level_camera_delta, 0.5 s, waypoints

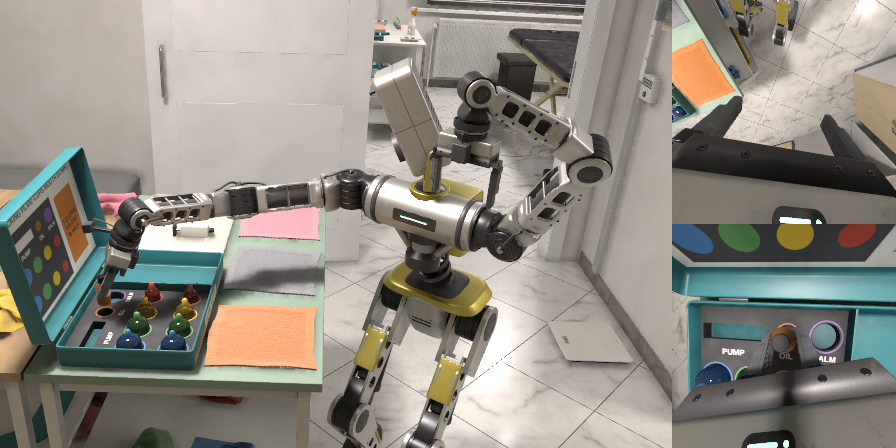R -513 858 1377, -41 91 -11, -26 0 97, 31. L 277 514 1236, 0 100 0, 82 0 -57, 110. Base. Camera 955, 2 43 90, 100 -5 0

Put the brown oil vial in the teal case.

R499527501501499500497 L500500500 B500500500
